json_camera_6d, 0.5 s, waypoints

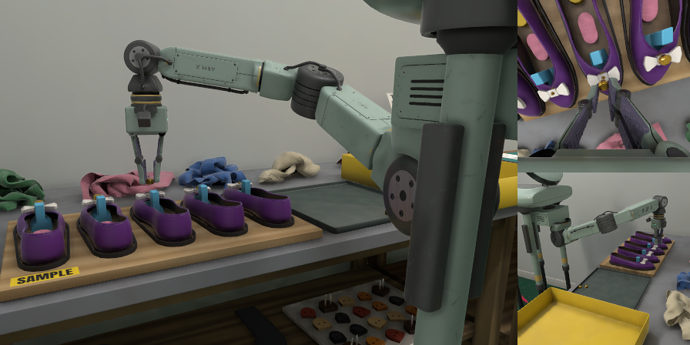R -239 4 909, -1 98 21, -98 3 -18, 16. Base. Camera 1131, 1 -98 -21
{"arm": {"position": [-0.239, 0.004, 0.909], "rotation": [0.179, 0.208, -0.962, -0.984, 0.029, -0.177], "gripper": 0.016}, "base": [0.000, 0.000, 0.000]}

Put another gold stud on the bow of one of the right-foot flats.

{"arm": {"position": [-0.237, 0.011, 0.908], "rotation": [0.179, 0.209, -0.961, -0.984, 0.027, -0.177], "gripper": 0.010}, "base": [0.000, 0.000, 0.000]}
